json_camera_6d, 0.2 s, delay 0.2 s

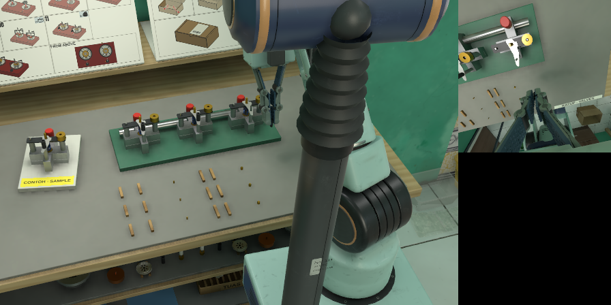R 90 -82 1380, 5 88 47, 95 -19 25, 5. Camera 979, 2 -75 -66
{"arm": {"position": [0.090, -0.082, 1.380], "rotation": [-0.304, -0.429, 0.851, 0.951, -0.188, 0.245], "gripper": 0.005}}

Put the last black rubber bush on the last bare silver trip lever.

{"arm": {"position": [0.052, -0.139, 1.423], "rotation": [-0.304, -0.433, 0.849, 0.951, -0.186, 0.245], "gripper": 0.002}}
